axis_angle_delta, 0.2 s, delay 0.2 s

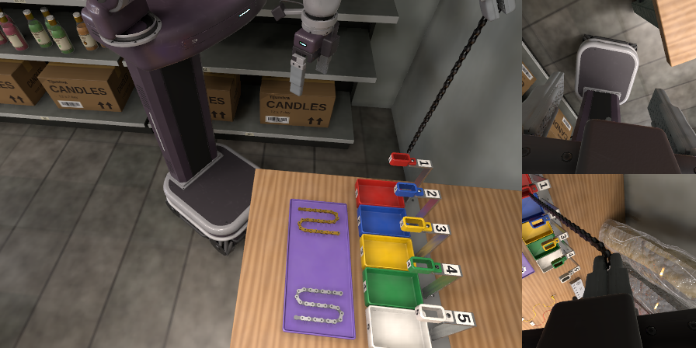R 654 -19 1265, 59 17 -79, 64 50 58, 5. L 383 36 994, 0 0 -100, 0 -100 0, 94. Camera 683 -502 1450, -37 45 -81, 77 64 0

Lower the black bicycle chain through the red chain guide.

right position: -0.1 0.0 0.0; gripper: 0.0
left position: 0.0 0.0 0.0; rotation: -0.05 -1.00 0.01 0.1
